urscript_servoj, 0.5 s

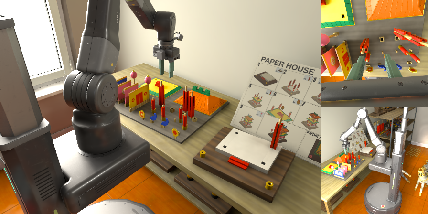R joints -23 35 96 0 49 19, 497 110 200, 0 0 -100, 7 -100 0, 42. Torso joints 416. Base. Camera -261 -605 651, 61 61 -52, 70 -72 -2
servoj([-0.3941, 0.6108, 1.6744, -0.0045, 0.8589, 0.3244])
rq_move(157)
set_torso([0.416])
set_base([0.000, 0.000, 0.0000])

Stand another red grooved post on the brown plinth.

servoj([-0.4592, 0.6619, 1.6677, 0.0034, 0.8116, 0.3836])
set_base([0.000, 0.000, 0.0001])
